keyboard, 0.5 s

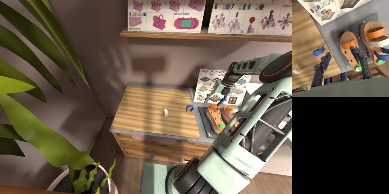R 494 558 483, 0 100 0, 96 0 -27, 78. Base. Camera 715, 0 72 70, 100 0 0

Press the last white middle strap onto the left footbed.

> a104 f9 w1 e21
